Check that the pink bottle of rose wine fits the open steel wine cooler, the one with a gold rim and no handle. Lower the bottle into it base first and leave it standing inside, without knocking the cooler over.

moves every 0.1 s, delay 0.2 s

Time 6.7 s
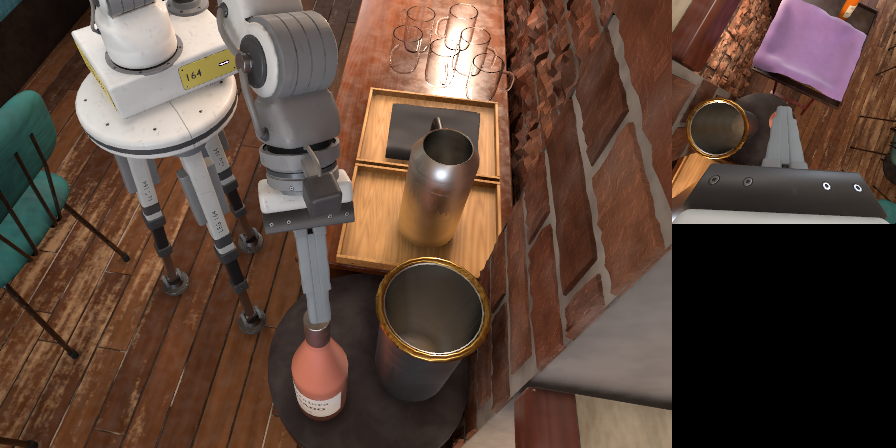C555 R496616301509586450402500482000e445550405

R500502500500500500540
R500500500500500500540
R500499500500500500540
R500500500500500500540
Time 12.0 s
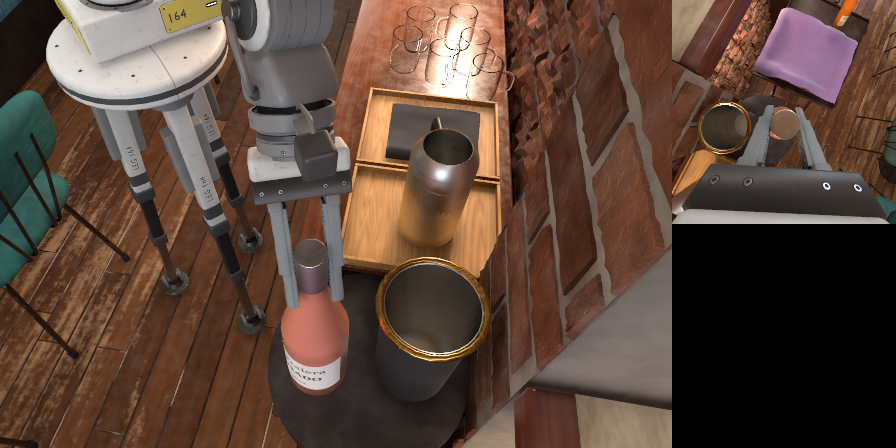C555 R495605301509586450402500482030e448521403

R500484501500499500500
R500472501500498500500
R500456501499497499500
R501450502499496499500
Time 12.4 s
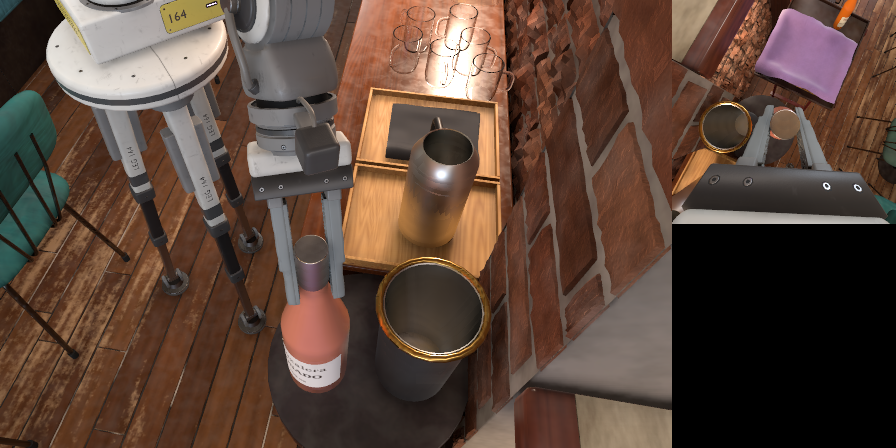C555 R496600301510586450402500480030e447519403

R507449504499495499500
R515455507500495500500
R527465510499496499500
R536476513499496499500
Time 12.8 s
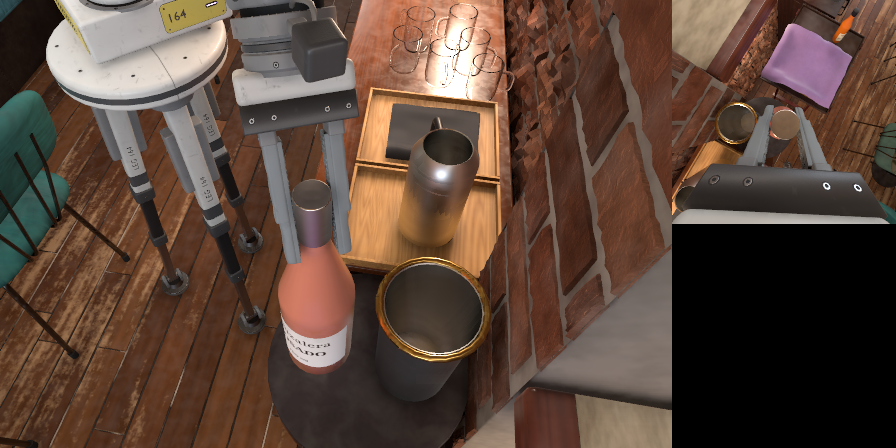C555 R497583303513586451403500475030e443516405

R545487517499495499500
R549494518500495499500
R550497518500495499500
R546497517499495500500
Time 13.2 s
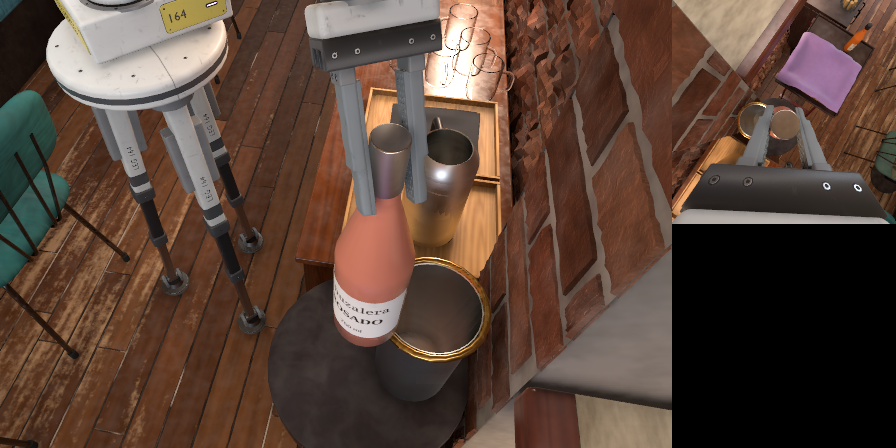C555 R514575308516586452405500468030e448518406

R534496513499496500500
R522495509
R510495504
hold
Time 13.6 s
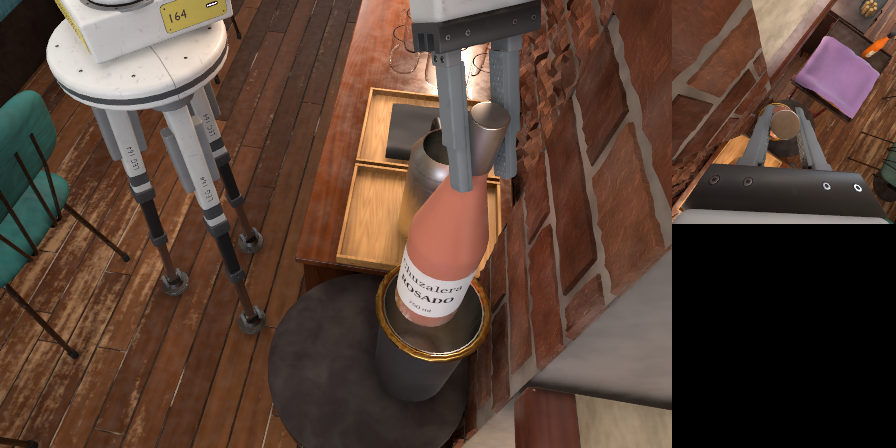C555 R531576314519586453407500463030e458527405

hold
hold
hold
R499496502
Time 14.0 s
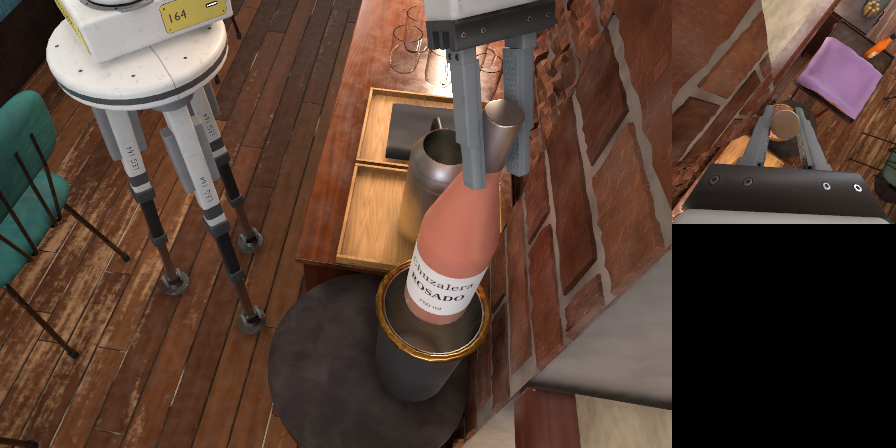C555 R533576315519586453407500463030e460529405

R499501502
R499510502
R499524501
R499535502
R498542502e504503502
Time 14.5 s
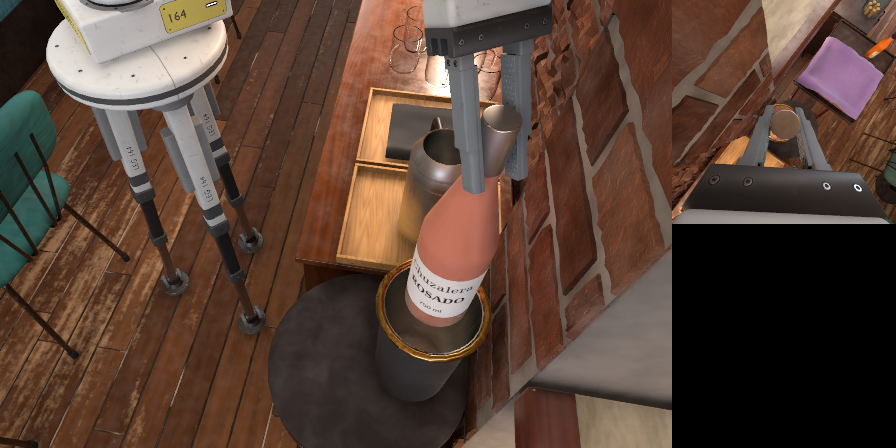C555 R533579315519586452407500463030e460529405

R499545502e506507500
R498545502e507510498
R498545502
R498546502
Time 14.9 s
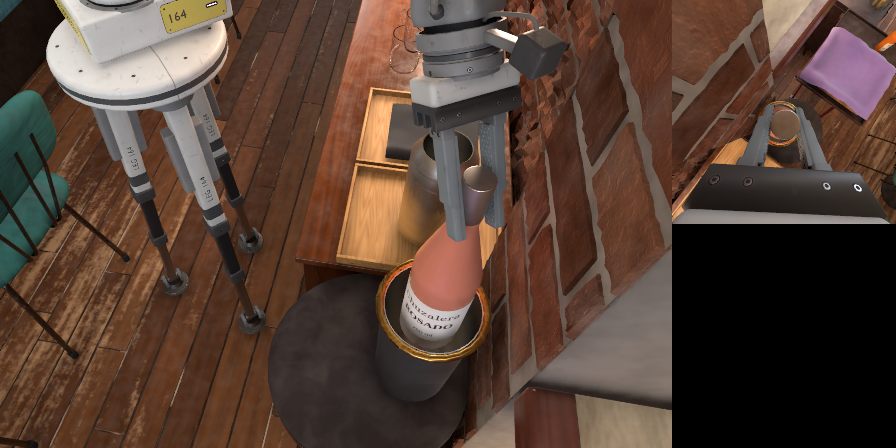C555 R533597315520585452407500463030e461530406

R499545502
R499544502
R499540502
R499532502
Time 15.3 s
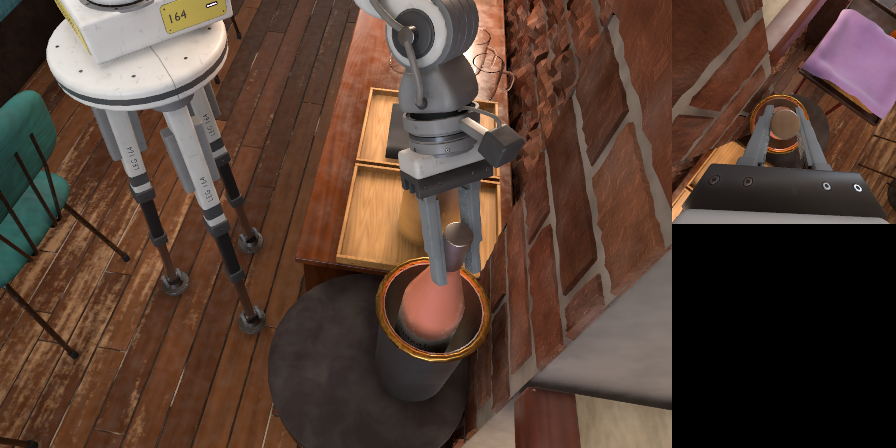C555 R533621315519586452407500463030e465539403

R499522502
R499512502
R499507501
R499504501
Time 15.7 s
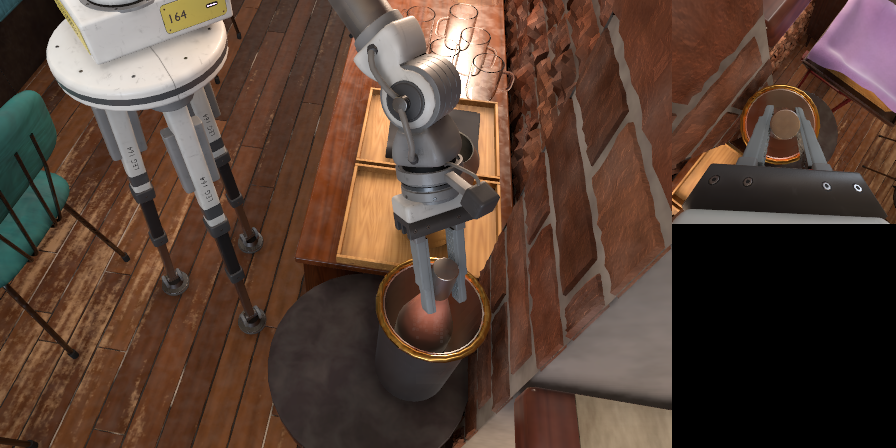C555 R533635315519586452407500463030e467544402

R499500501
hold
hold
hold
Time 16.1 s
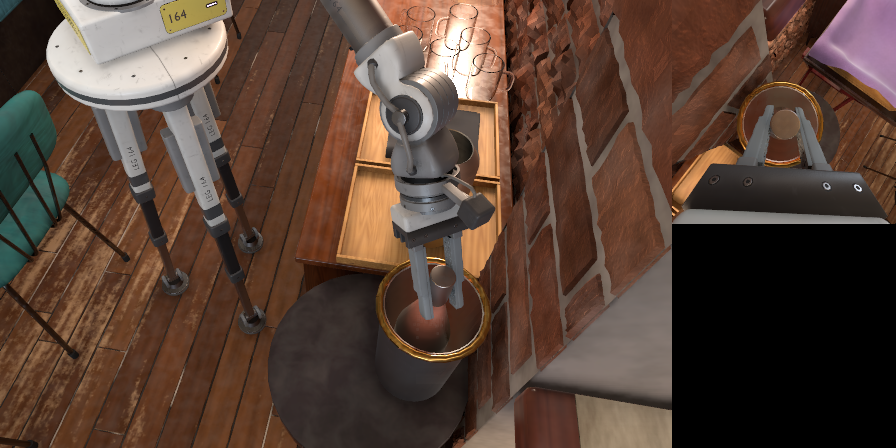C555 R533638315519586452407500463030e468546401

R499500500500500500520
hold
hold
R499503501
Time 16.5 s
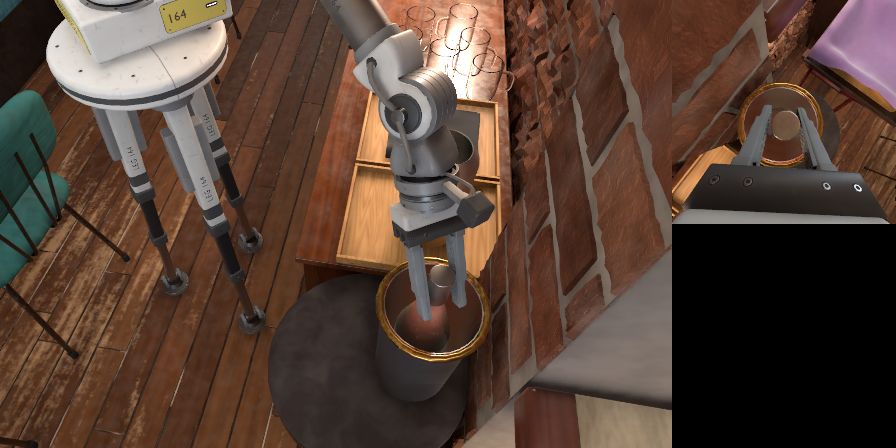C555 R533637315520585452407500463049e468545401

R498497504501500500530
R497488509
R495476514
R492466520
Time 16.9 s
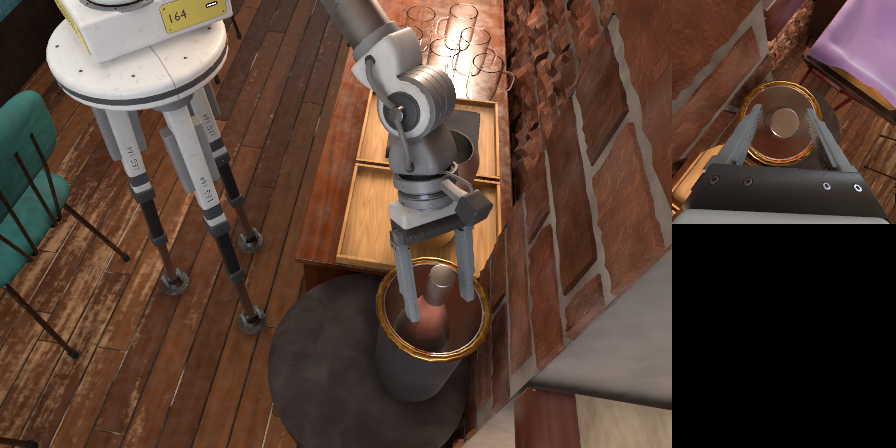C555 R532636316520586452407500463071e468545401

R491460522
R491458523e490462524
R492466520500500501500
R494475515
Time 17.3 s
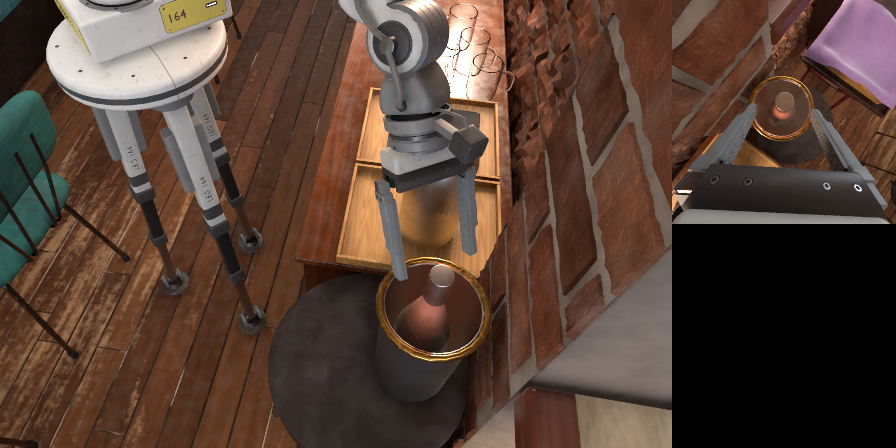C555 R529622324520586452407501462080e464531408

R496486508
hold
hold
hold
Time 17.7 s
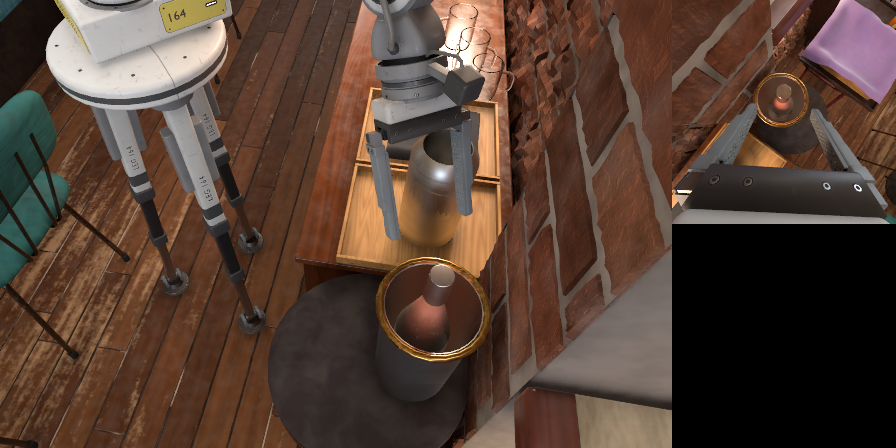C555 R527612329519586452407500462080e461521415

hold
hold
hold
hold
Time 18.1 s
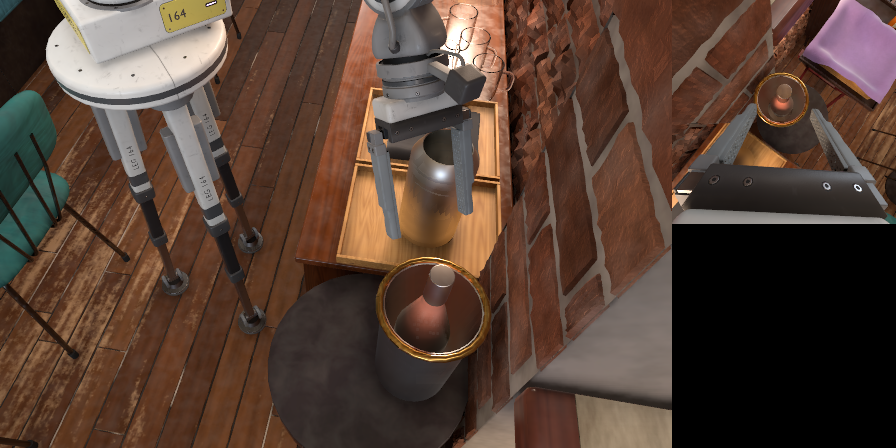C555 R527612329519586452407500462080e461521415

hold
hold
hold
hold
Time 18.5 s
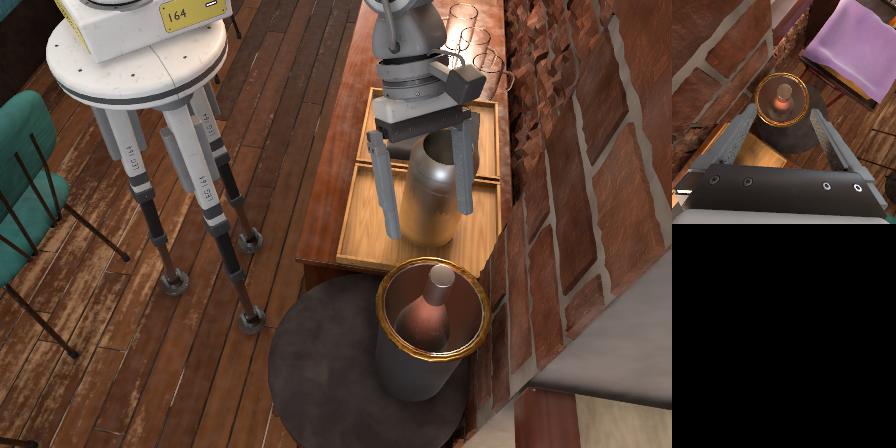C555 R527612329519586452407500462080e461521415

hold
hold
hold
hold
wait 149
done
